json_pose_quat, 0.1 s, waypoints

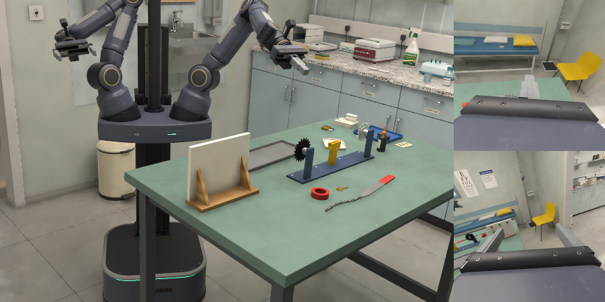R 252 -284 361, 96 27 -7, 26 -96 -12, 110. L 612 432 396, 89 30 -34, 33 -95 1, 0. Base. Camera 2083 -105 712, -91 19 -36, 18 98 6
{"right": {"position": [0.252, -0.284, 0.361], "rotation": [0.132, -0.730, -0.055, -0.669], "gripper": 0.110}, "left": {"position": [0.612, 0.432, 0.396], "rotation": [0.090, -0.808, -0.138, -0.565], "gripper": 0.000}, "base": [0.000, 0.000, 0.000]}

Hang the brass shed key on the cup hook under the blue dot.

{"right": {"position": [0.253, -0.284, 0.361]}, "left": {"position": [0.612, 0.432, 0.395], "rotation": [0.095, -0.809, -0.138, -0.564]}, "base": [-0.011, 0.011, -0.044]}
